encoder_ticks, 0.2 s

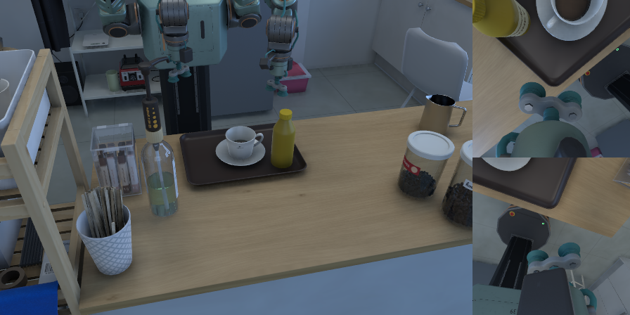R joints 144 3 46 88 51 -54 -42, 532 -65 1078, 0 0 -100, 58 -81 0, 40. L joints 143 -13 -17 87 -35 -54 -35, 592 215 1032, 0 0 -100, -85 -52 0, 40. Torso joints 606. Camera 1639 -138 1617, -78 17 -61, 21 98 0
3682,2077,2574,3054,2634,1429,1571,40,3676,1905,1858,3038,1650,1439,1644,40,606

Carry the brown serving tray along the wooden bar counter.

3660,2057,2545,3037,2591,1438,1484,40,3641,1883,1847,3091,1669,1516,1629,40,606
